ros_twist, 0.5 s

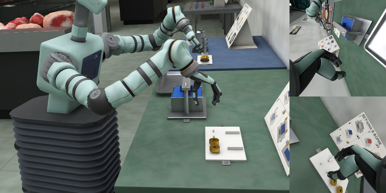R 682 -249 122, 1 -8 -100, 93 36 -2, 44, tips 13 11 104, 20 67 105, 5 68 105. L 573 256 199, 58 20 -79, -34 94 0, 22, tips 13 -22 105, 20 -56 105, 6 -57 106. Base. Camera 891 -1468 558, -31 90 -31, 95 31 -6

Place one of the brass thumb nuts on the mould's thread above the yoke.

right_twist: {linear: {x: 0.072, y: -0.154, z: -0.086}, angular: {x: 0.16, y: 0.04, z: 0.12}}
right_gripper: {position: 0.044}
right_thumb: {thumb_x: 0.000, thumb_y: 0.000, thumb_z: 0.000}
right_index: {index_x: 0.000, index_y: 0.000, index_z: 0.000}
right_middle: {middle_x: 0.000, middle_y: 0.000, middle_z: 0.000}
left_twist: {linear: {x: 0.000, y: -0.001, z: 0.000}, angular: {x: 0.00, y: 0.00, z: 0.00}}
left_gripper: {position: 0.022}
left_thumb: {thumb_x: 0.000, thumb_y: 0.000, thumb_z: 0.000}
left_index: {index_x: 0.000, index_y: 0.000, index_z: 0.000}
left_middle: {middle_x: 0.000, middle_y: 0.000, middle_z: 0.000}
cmd_vel: {linear: {x: 0.000, y: 0.000}, angular: {z: 0.000}}
